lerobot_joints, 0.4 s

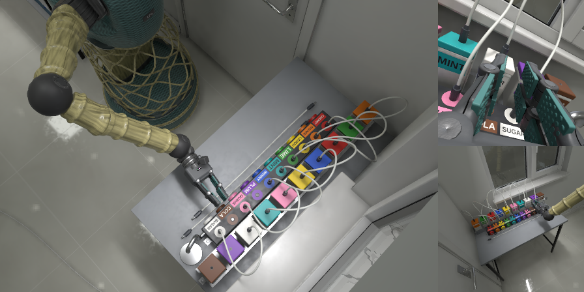R joints 132 34 15 113 -2 64 137, 892 -354 185, 98 -17 -9, -15 -97 17, 22. Torso joints 563. Base. Camera 1115 -549 1630, -23 22 -95, 74 67 -2
{"j1.pos": 131.9, "j2.pos": 33.5, "j3.pos": 15.2, "j4.pos": 113.4, "j5.pos": -2.3, "j6.pos": 64.3, "j7.pos": 137.2, "grip.pos": 20, "t1.pos": 562.9, "forward.pos": 0.0, "left.pos": 0.0, "turn_left.pos": 0.0}

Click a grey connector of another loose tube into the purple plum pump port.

{"j1.pos": 137.4, "j2.pos": 20.9, "j3.pos": 10.5, "j4.pos": 115.1, "j5.pos": 28.3, "j6.pos": 60.3, "j7.pos": 118.5, "grip.pos": 20, "t1.pos": 562.6, "forward.pos": -0.1, "left.pos": 0.0, "turn_left.pos": 0.0}
